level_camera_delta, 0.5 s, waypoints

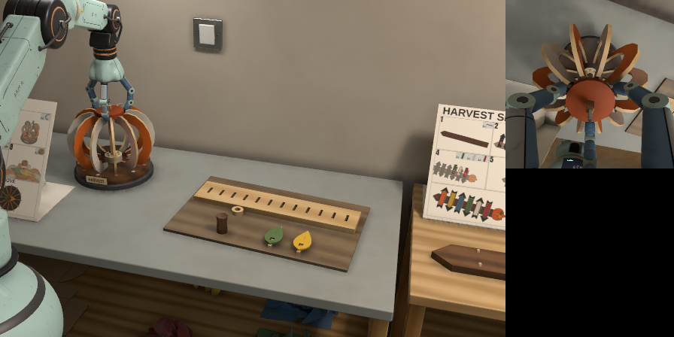R -374 634 1579, -1 100 1, 87 1 -48, 79, tips 0 -47 147, 41 24 147, -40 24 147. Base. Camera 831, 1 45 89, 100 -3 0

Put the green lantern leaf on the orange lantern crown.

R500490500499500499503t500498500i502501500m498501500 B500500500
